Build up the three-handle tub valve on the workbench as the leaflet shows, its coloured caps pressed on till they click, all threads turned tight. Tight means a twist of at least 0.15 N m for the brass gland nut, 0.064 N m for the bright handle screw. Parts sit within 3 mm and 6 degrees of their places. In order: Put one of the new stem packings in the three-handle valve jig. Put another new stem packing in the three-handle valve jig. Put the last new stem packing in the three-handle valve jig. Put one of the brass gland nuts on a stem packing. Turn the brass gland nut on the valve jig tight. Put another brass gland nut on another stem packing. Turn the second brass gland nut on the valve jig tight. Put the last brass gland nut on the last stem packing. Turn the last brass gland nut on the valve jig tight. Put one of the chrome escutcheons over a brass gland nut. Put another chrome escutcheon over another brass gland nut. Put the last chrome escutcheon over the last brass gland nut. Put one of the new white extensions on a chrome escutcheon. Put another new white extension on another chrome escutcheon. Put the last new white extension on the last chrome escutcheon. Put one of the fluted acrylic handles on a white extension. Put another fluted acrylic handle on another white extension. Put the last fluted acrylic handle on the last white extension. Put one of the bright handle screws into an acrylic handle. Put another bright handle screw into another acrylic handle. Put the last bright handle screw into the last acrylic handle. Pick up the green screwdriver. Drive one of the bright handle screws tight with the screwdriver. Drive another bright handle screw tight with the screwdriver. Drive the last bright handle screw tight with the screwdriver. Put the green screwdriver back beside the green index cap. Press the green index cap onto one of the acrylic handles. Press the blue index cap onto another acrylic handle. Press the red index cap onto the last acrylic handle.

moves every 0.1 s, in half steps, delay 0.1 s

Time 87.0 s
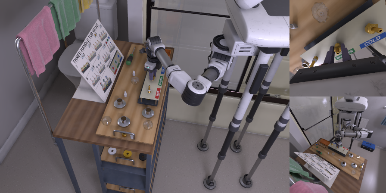C546 R514755529501600500560500580021e554703449

R500500500500612500500
R500500500500612500500
R500500500502612500500e500502502
R500500500502614500500e504490499
R500500500502614500500
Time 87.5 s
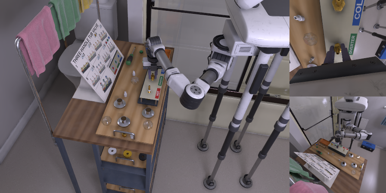C546 R514755529501600500600499495021e553708449

R500500500500612500500
R502500500500612500500e500498500
R502500500500612500500e502486500
R502500500500612500500
R502500500502612500500
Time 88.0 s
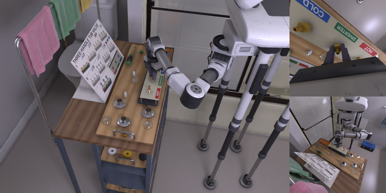C546 R514755529500600500551500414021e553707449

R502500500502612500500e498516502
R502500500500614500500e505486497
R502500500500614500500
R502500500500612500500
R502500498500606500500
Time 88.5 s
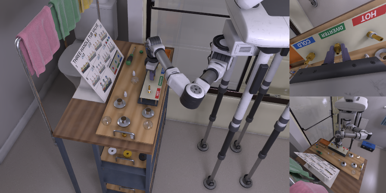C546 R514755529500600500457500410021e553708449

R502500498502580500500
R502498498500548500510
R502498498500522500500
hold
hold
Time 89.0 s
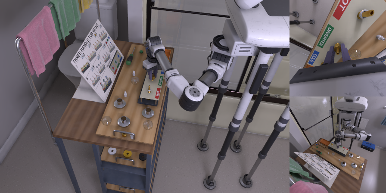C546 R514755529500600500418500442026e552712449

R500500500500492500500
R498502502500454500500
R500500502500414500500
R500500500500390500500
R500500500500386500500
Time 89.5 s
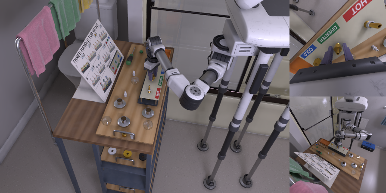C546 R514755529500600500447500415031e552710449

R500500500500384498500
R500500500500384498500
R500500500500384500500
R500500500500384500500
R500500500500386500500
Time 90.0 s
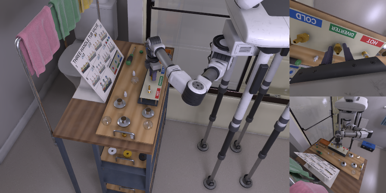C546 R514755529500600500543500410031e554703449

R500500500500386500500
R500498500500384500500
R500498500500384500500
R500500500500384500500
R500500500500386498500
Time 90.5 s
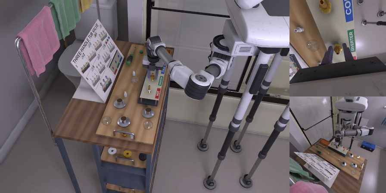C546 R514755529500600500599500488031e556694450

R500500500500386500500
R500500500500384500500
R502500500500384500500e501490504
R500500500500384500500
R498500500500386500500e496514497
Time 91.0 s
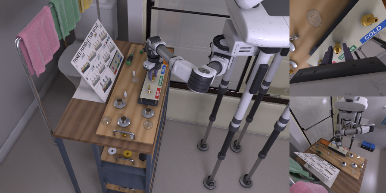C546 R514755529501600500563500578031e558686451

R500500500500386500500e500504498
R500500502500384500500e500500500
R500500500500384500500e500500500
R500500500500384500500
R500500500500384500500e500500500
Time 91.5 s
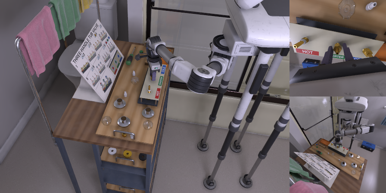C546 R514755529500600500468500595031e558687451

R500500500500384500500e498504500
R500500500500392500500
R500500500500430498500
hold
R500500500500496500500
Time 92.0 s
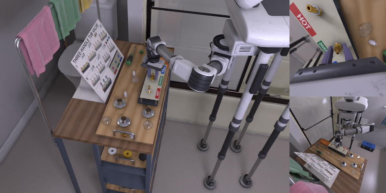C546 R514755529500600500409500542031e558685451

R500500498500500500494
hold
hold
hold
R500500500500500500494
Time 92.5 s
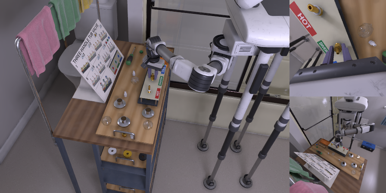C546 R514755529501600501409500541025e558684451

hold
R500500500500500500494
hold
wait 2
R500500500500544500500
R500500500500588500500
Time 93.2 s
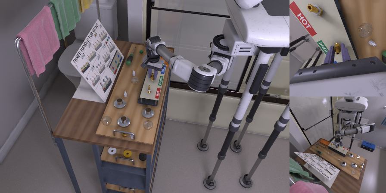C546 R514755529501600501409500541021e558685451

R500500500500610500500e490544490
R500500500500612502500
R500500500500612502500
R500500500500612500500
R500500500500612500500
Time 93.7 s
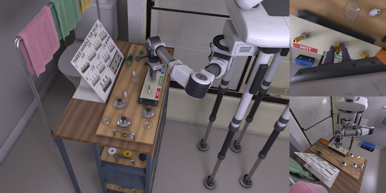C546 R514755529500600500473500596021e556693450

R500500500502614500500
R500500500502614500500
R500500500502612500500e492538499
R500500500502612500500
R500500500502612500500
